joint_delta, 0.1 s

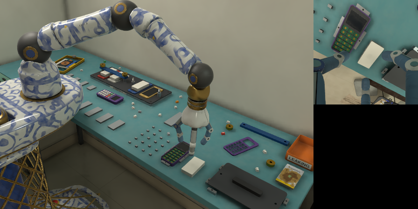R joints 47 65 -47 69 46 65 -7, 252 -547 891, -1 2 -100, 3 -100 -2, 69, tips 0 -43 147, 37 21 146, -37 21 147. Torso joints 580. Base. Camera -449 -952 1516, 67 54 -51, 63 -77 2

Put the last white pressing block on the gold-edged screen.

R548557515426511496518500t500500500i500500500m500500500 B500500500
